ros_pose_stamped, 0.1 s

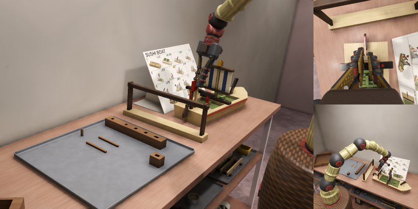R 575 -357 176, 8 31 -95, 97 -25 0, 8. Camera 133 919 562, 42 -84 -35, -88 -47 8
pose: {position: {x: 0.5749, y: -0.3575, z: 0.1764}, orientation: {x: -0.781, y: -0.602, z: -0.130, w: 0.100}}
gripper: {position: 0.0084}

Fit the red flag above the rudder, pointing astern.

pose: {position: {x: 0.5749, y: -0.3572, z: 0.1762}, orientation: {x: -0.781, y: -0.602, z: -0.130, w: 0.102}}
gripper: {position: 0.0236}
